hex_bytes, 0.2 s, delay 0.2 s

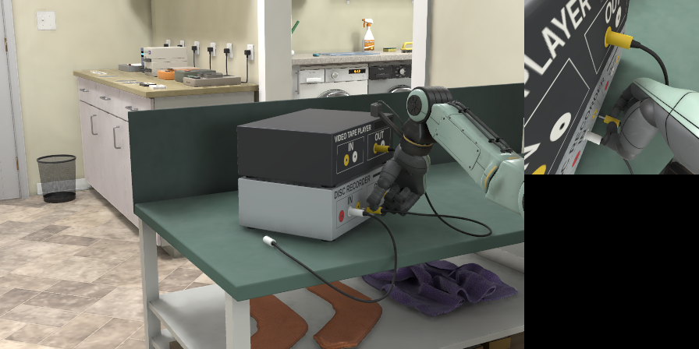R 228 401 1393, -59 79 -17, 45 50 74, 1, tips 21 41 128, 24 68 131, 8 54 75, -14 52 67. Base. Camera 440, 0 22 98, 100 2 0

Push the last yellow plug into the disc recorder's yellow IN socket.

8437F9817800800800FFF8007ED806800811809800800800800800800800800800
